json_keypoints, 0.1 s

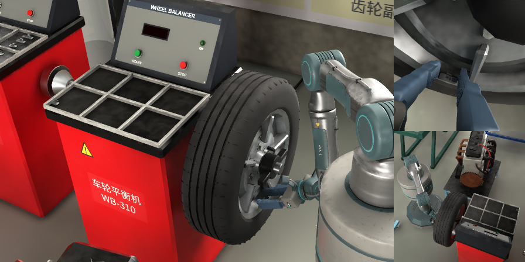R 446 -233 461, 86 -5 -51, 2 -99 13, 41. Camera -184 1064 1833, 45 -66 -61, -85 -52 -7
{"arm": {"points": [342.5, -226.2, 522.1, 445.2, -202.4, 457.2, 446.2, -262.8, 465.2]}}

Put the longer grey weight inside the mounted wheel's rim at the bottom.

{"arm": {"points": [346.2, -226.8, 519.8, 449.0, -209.9, 455.8, 449.7, -256.5, 461.9]}}
